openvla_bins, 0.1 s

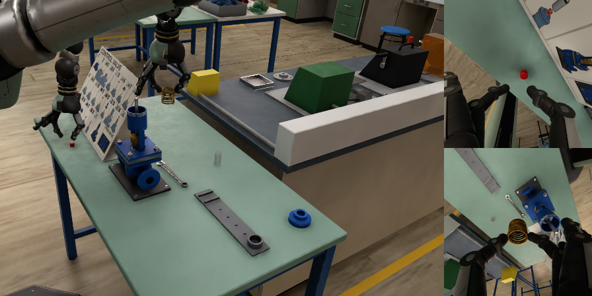R -150 -168 1153, -7 76 64, -100 -2 -9, 32, tips 0 -26 145, 23 79 145, 0 24 146, -23 80 145. L -540 -48 1450, -14 92 36, 97 19 -11, 29, tips 0 24 145, 23 -100 131, 0 -22 146, -23 -103 129. Base. Camera 778, 7 -86 -50

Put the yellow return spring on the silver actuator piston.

111 121 130 129 128 128 35 128 128 128 128 128 128 128 128 128 128 128 128 128 128 128 128 128 128 60 128 128 128 128 128 128 128 128 128 128 128 128 128 128 128
